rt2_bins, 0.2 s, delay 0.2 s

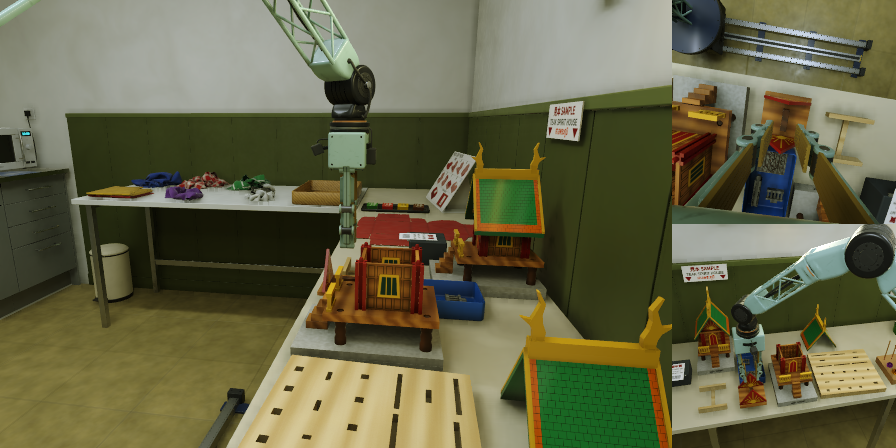R 763 -480 164, 0 0 -100, 100 2 0, 40. Camera -219 -596 427, 96 14 -23, 15 -99 0

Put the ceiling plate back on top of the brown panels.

0 128 128 128 128 128 128 196
